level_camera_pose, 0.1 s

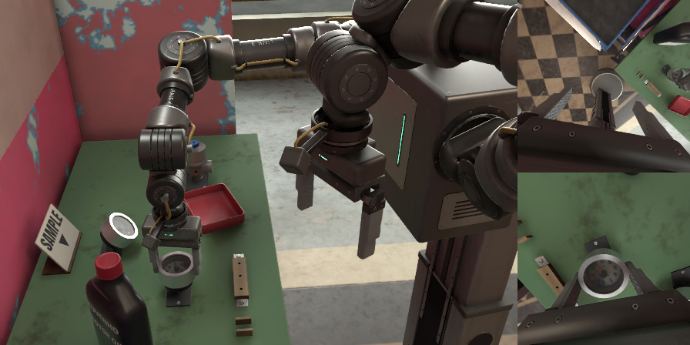R -181 798 879, 0 100 0, -100 0 9, 75. L 92 444 572, 0 100 0, -56 0 83, 110. Base. Camera 862, -1 54 84, 100 1 0
R455699470500600500400500509075 L523611393500600500444500583110 B500500500

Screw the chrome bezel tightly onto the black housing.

R455700470500600500418500557072
